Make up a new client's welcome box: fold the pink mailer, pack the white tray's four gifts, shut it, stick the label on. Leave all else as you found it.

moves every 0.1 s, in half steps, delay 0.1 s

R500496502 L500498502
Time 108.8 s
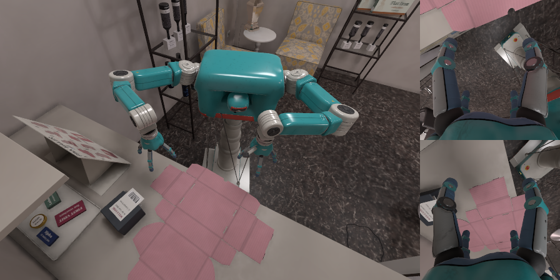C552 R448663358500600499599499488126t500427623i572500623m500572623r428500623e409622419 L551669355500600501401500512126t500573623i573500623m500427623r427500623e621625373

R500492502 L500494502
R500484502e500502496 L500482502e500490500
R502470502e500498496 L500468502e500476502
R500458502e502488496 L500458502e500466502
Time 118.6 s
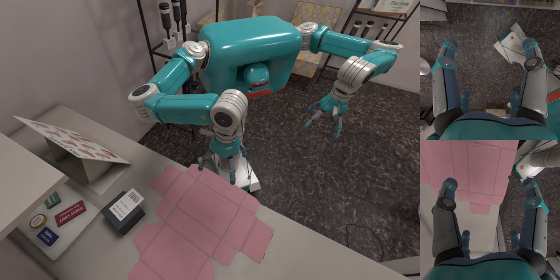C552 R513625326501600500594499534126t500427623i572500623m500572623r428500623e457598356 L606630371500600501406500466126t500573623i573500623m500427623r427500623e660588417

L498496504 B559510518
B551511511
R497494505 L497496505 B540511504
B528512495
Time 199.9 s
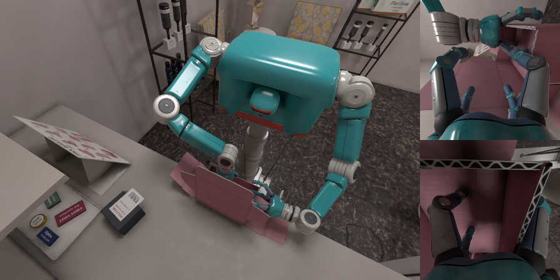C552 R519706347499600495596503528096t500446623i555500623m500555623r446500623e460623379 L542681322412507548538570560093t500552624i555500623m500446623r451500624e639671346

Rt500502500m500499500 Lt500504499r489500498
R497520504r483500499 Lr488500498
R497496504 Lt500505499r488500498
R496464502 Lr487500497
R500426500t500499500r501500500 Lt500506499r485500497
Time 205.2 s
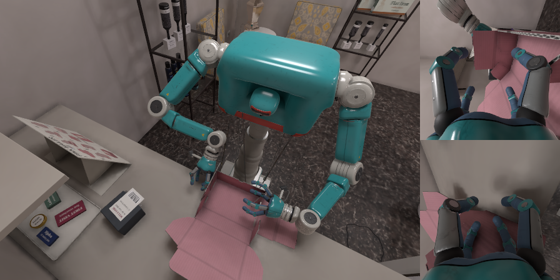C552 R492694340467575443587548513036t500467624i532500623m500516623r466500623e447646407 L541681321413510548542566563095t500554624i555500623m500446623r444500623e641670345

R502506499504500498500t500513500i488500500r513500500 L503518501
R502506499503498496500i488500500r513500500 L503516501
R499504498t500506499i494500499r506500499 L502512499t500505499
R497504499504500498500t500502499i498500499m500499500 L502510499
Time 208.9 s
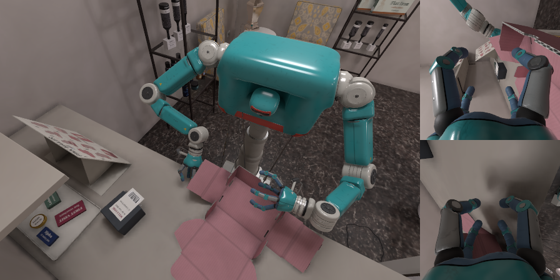C552 R478698348482581444595528510048t500469623i531500623m500531623r469500623e436642424 L544659320416520551548571552095t500554623i555500623m500446623r445500623e646664337

R460448533496524464500 L463488493456524464500
R491426522495526458500 L463496493454524465500
R512414514496528455500 L465498493454524465500
R520414508497528457500 L463498493454524465500
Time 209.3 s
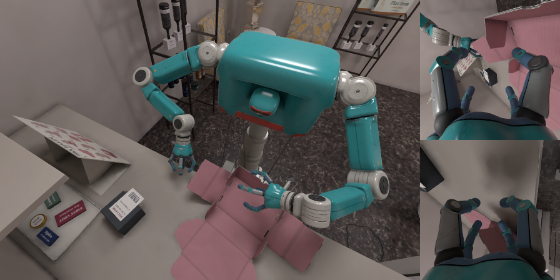C552 R472686354495582444600501493049t500469623i531500623m500532623r468500623e428631438 L537658318436557552573566518095t500554623i555500623m500446623r445500623e636649320

R524424490497528457500 L462496494453524463500
R527438473498526459500 L462498496453524463500
R526454463496524464500 L462498496454524465500
R522468463497518470500 L462500496454524465500
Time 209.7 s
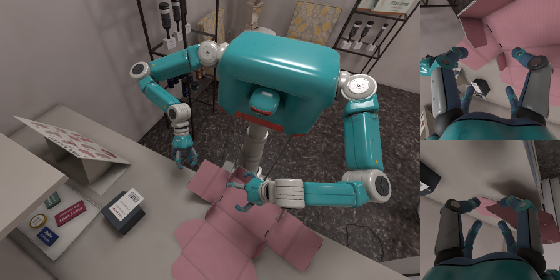C552 R477671351509581441592470473049t500469623i531500623m500532623r468500623e426626439 L529659316464586536588544483095t500554623i555500623m500446623r445500623e620633311

R514484478498510483500 L463498498456524464500
R505492493 L464498500456522466500
L470498499462518472500
L479500499472514478500
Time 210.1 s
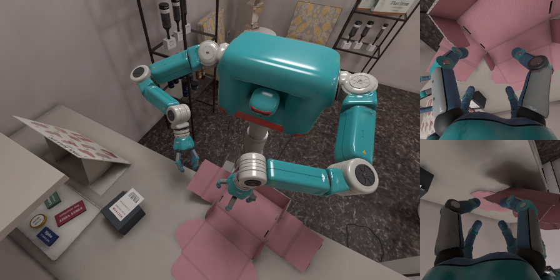C552 R480668346514579440586460468049t500469623i531500623m500532623r468500623e427628436 L522660314492599509590511459095t500554623i555500623m500446623r445500623e600619310

R501498502 L491498500486508489500
hold
hold
L501498502500500500500
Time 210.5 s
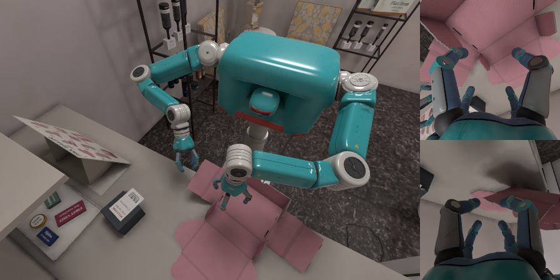C552 R480668346514579440586460468049t500469623i531500623m500532623r468500623e427628436 L521660313500600500588500453095t500554623i555500623m500446623r445500623e592615312

hold
R503498501
R519506497495498503500
R536514496492498506500
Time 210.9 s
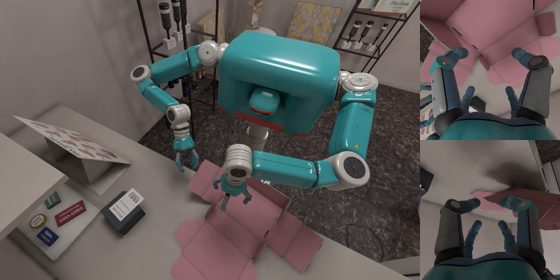C552 R480668346514578440586460468049t500469623i531500623m500532623r468500623e427628436 L520660314500600500588500453095t500554623i555500623m500446623r445500623e592615312

R543522492494498505500
R541526489496500502500
R537528489
R531524491
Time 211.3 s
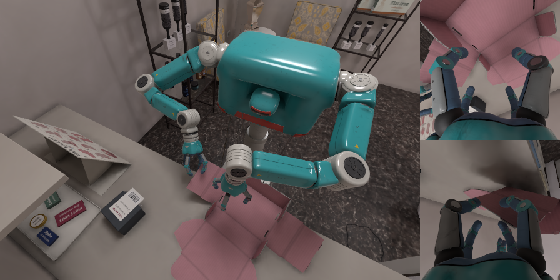C552 R489674344512576437587461471049t500469623i531500623m500532623r468500623e431636431 L520660314500600500588500453095t500554623i555500623m500446623r445500623e592615312

R518512496
hold
hold
R501496502t500504500i496500500m500497500r504500500
Rt500505500i495500500m500496500
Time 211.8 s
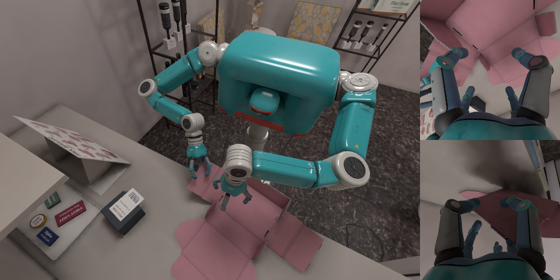C552 R492676343512576437587461471049t500469623i531500623m500532623r468500623e434640428 L520660314500600500588500453095t500554623i555500623m500446623r445500623e592615312

Rt500505500r504500500
Rt500505500i495500500m500496500r504500500
Rt500505500i495500500m500496500r504500500
Rt500505500i495500500m500496500r504500500
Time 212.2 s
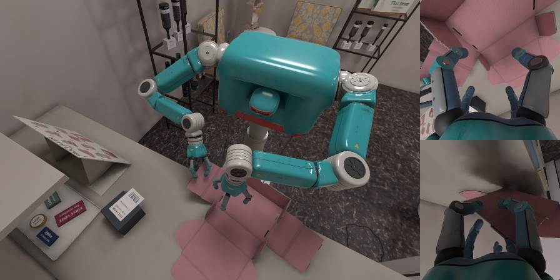C552 R492676343512576437587461471038t500475623i525500623m500527623r473500623e434640428 L520660314500600500588500453095t500554623i555500623m500446623r445500623e592615312

Rt500505500i495500500m500496500r504500500
R501498502t500505500i495500500m500496500r504500500
Rt500505500i495500500m500496500r504500500
Rt500505500i495500500m500496500r504500500
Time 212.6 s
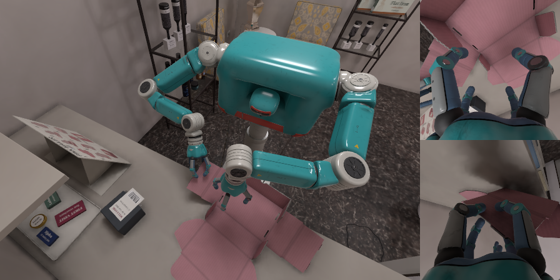C552 R492676343512576437587461471027t500482623i520500623m500523623r478500623e434640428 L520660314500600500588500453095t500554623i555500623m500446623r445500623e592615312

Rt500505500i495500500m500496500r504500500
Rt500505500i495500500m500496500r505500500
Rt500505500i495500500m500496500r505500500
Rt500505500i495500500m500496500r505500500
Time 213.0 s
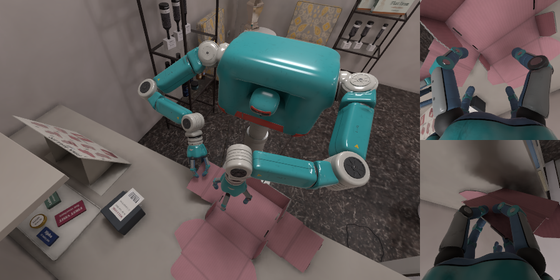C552 R492676343512576437587461471017t500488623i514500623m500518623r483500623e434640428 L520660314500600500588500453095t500554623i555500623m500446623r445500623e592615312

Rt500505500i494500500m500496500r505500500
Rt500505500i494500500m500496500r505500500
Rt500505500i494500500m500496500r505500500
Rt500500499i493500499m500495500r500500499
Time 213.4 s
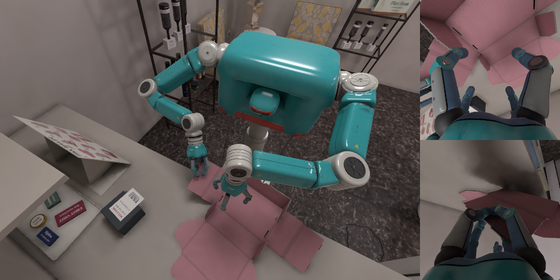C552 R492676343512576437587461471008t500493624i509500624m500514623r487500624e434640428 L520660314500600500588500453095t500554623i555500623m500446623r445500623e592615312

Rt500500499m500495500r500500499
Rt500508496i490500494m500492496r510500495
Rt500515492i482500487m500485490r519500490
Rt500519488i476500481m500479485r524500485
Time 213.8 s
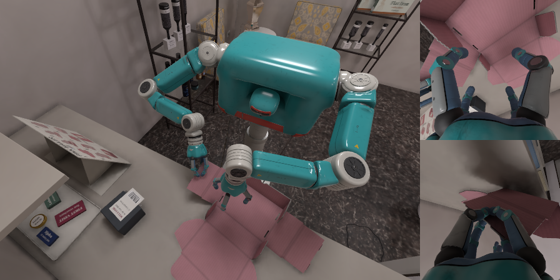C552 R492676343512576437587461471005t500493624i507500624m500511623r489500622e434640428 L520660314500600500588500453095t500554623i555500623m500446623r445500623e592615312

Ri476500483r521500487
Rm500481488
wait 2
R488496503500496500500
R473496504500494500500
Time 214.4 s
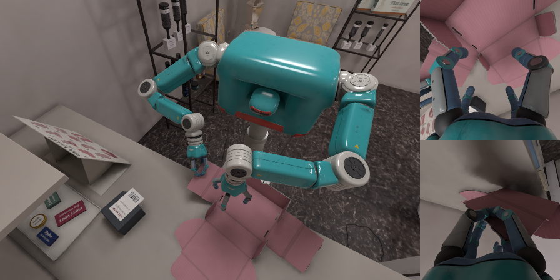C552 R492676343512576437587461470002t500494623i506500623m500510622r491500622e434640428 L520660314500600500588500453095t500554623i555500623m500446623r445500623e592615312

R456496506500490500500
R445498507500488500500
R439498508500486500500m500482488r519499488
R437498508500484500500
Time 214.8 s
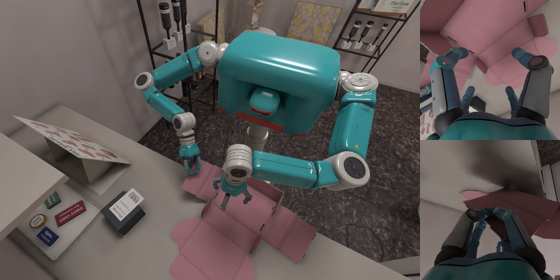C552 R483676344516576438589462476002t500494623i506500623m500510622r491500622e430633434 L520660314500600500588500453095t500554623i555500623m500446623r445500623e592615312

R437496508500484500500
R442496508500486500500
R453496505499490498500
R467496505499492498500
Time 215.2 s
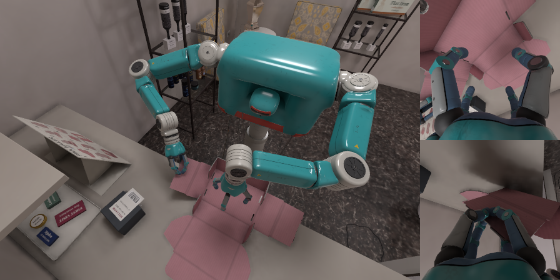C552 R470676345523576440591462487002t500494623i506500623m500510622r491500622e425623441 L520660314500600500588500453095t500554623i555500623m500446623r445500623e592615312

R482496504500496500500
hold
Rt500518488i476499482r519499488
Ri476499482r519499488
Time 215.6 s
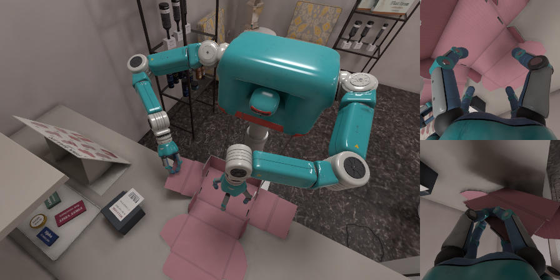C552 R465676345525576441592461490002t500494623i506500623m500510622r491500622e424619443 L520660314500600500588500453095t500554623i555500623m500446623r445500623e592615312

Ri476499482r519499489
Ri476499482r519499489
R504498503i476499482r519499489
Ri476499482r519499488
Ri476499482r519499488
Ri476499482r518499489
Ri476499482r518498489
Ri476499482m500482489r518498489
Rt500525481i468499471m500474479r527499479
R500498500500504500500t500529476i464499464m500469473r532499473
R497498499500506500500i464499463r533499472
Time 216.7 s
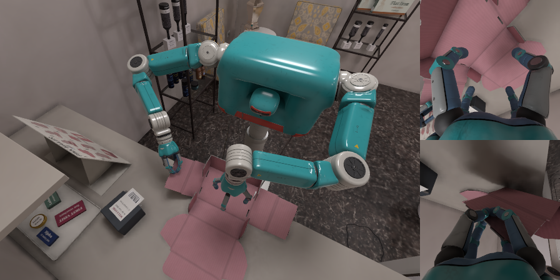C552 R466676346525576441592461490002t500494623i506500623m500510622r491500622e425619443 L520660314500600500588500453095t500554623i555500623m500446623r445500623e592615312

R498498501500506500500i464499464m500469473r533499473
R498496501500504500500t500516490i478499485m500482489r519499489
R500496500t500499500i499500500m500500501r501500500
Rt500499500i501500500m500502500r498500500
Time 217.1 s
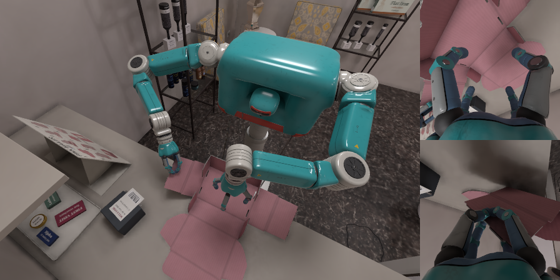C552 R465676345523576440591461486002t500494623i506500623m500509622r491500622e425620443 L520660314500600500588500453095t500554623i555500623m500446623r445500623e592615312

Rt500498499i502500499m500503499r497500499
R501498502t500497499i503500499m500503499r497500499
Rt500491499i509500499m500508500r492500500
Rt500481499i519500499m500519501r482500500
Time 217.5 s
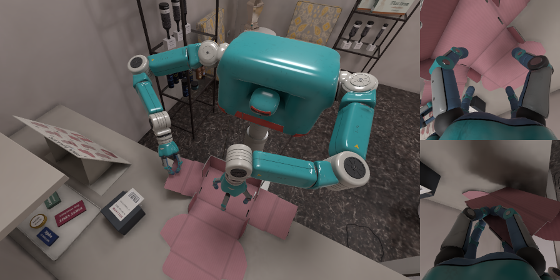C552 R465676345523576440591461486008t500491623i509500623m500513622r488500622e425620443 L520660314500600500588500453095t500554623i555500623m500446623r445500623e592615312

Rt500476500i524500500m500524501r477500501
Rt500475500i527500500m500527501r473500500
Rt500475500i527500500m500528500r473500500
Rt500479500i523500500m500523500r478500500
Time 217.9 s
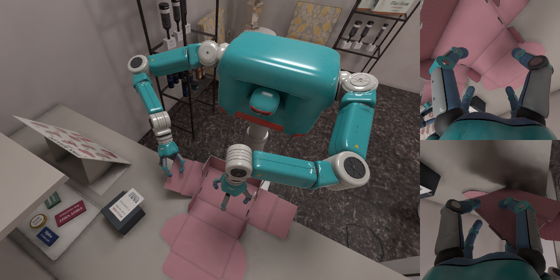C552 R465676345523576440591461486056t500466623i531500623m500535623r466500623e425620443 L520660314500600500588500453095t500554623i555500623m500446623r445500623e592615312

Rt500487500m500512500r488500500
Rm500503500
hold
Rr499500500
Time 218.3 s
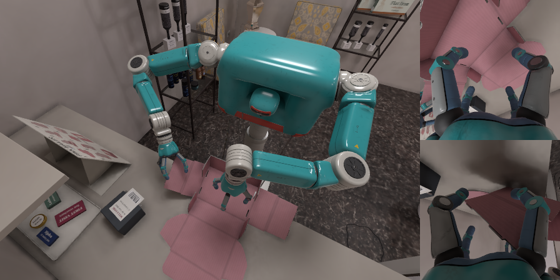C552 R465676345523576440591461486096t500446623i554500623m500555624r446500623e425620443 L520660314500600500588500453095t500554623i555500623m500446623r445500623e592615312

hold
L501510502
L499532503
R499490507 L498558501
R494474519 L498578501
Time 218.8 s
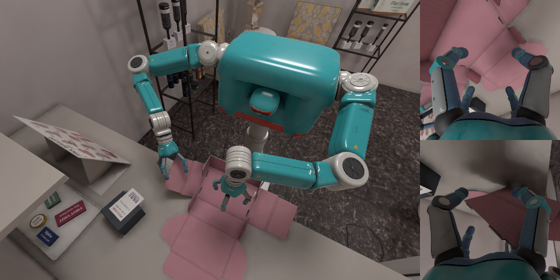C552 R465676345523576440591461486096t500445623i554500623m500555624r446500623e425620443 L520663314500600500589500453095t500554623i555500623m500446623r445500623e592617313

R491460531501498502500 L498588501
R492452537504496505500 L498592501
R494452534512488512500 L498584501e496536515
R501460529523478520500 L500572500e495528513
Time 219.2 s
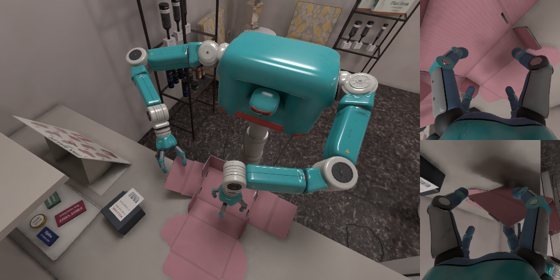C552 R463669351523577441592463487096t500445623i554500623m500555624r446500623e423613448 L520682314500600500588500453095t500554623i555500623m500446623r445500623e592626316

R510466524528472526500 L500562500
R518470523532468529500 L500558500
R538482519529470528500 L501550502
R567496518525476523500 L499544503
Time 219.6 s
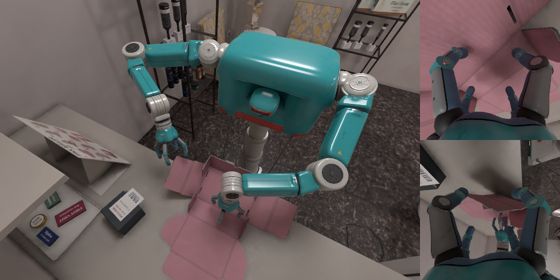C552 R465662357517591461598482500096t500445623i554500623m500555624r446500623e423606442 L520697313500600500588500453095t500554623i555500623m500446623r445500623e591632319

R588508517520482519500e513518409 L500540500
R601514515516484514500e522522400 L501536502
R603516514513486514500 L501534502
R603518514513486514500 L501532502r501500501
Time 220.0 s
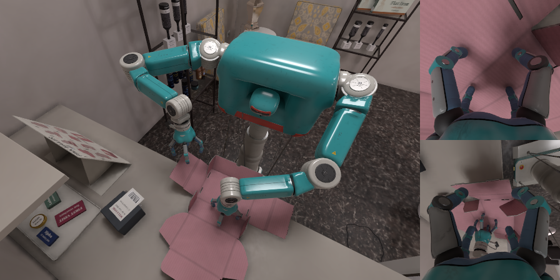C552 R479663360508597477599494512096t500445623i554500623m500555624r446500623e426609423 L519705313500600500588500453095t500554623i555500623m500446623r445500623e589636322

R602520512512486512500 L501528502
R597526508512488510500 L503530501i497500501m500500501r501500501
R588534502511490508500
R580542501510492506500 Lt500500501i496500502r502500501
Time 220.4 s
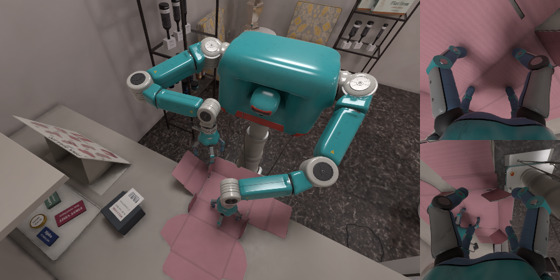C552 R504669364500599487597503523096t500445623i554500623m500555624r446500623e437616400 L519707313500600500588500453096t500555623i557500622m500446622r445500622e589637323

R572546498506496504500
R566550494504496503500
R556550492 Li495500502m500499501
R547544492501498502500 Lr502500501
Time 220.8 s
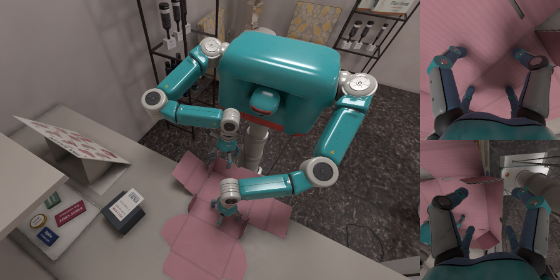C552 R520679364496600492596506527096t500445623i554500623m500555624r446500623e452625387 L519707313500600500588500453096t500555623i557500622m500446623r445500623e589637323

R531528496
R514512497 Li494500502
R501502497 Lm500499501r503500501
Li493500502r503500501
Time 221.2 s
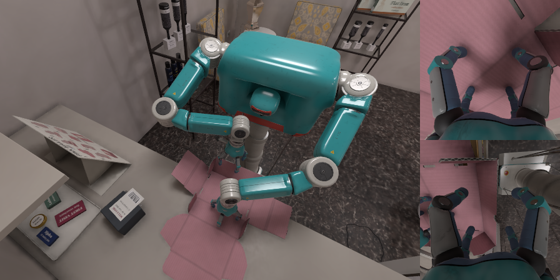C552 R528686364495600492596507528096t500445623i554500623m500555624r446500623e459630383 L519707313500600500588500453096t500555623i556500623m500446623r445500623e588637323

Lr503500502
hold
Li492500502
R495500494
R492500493
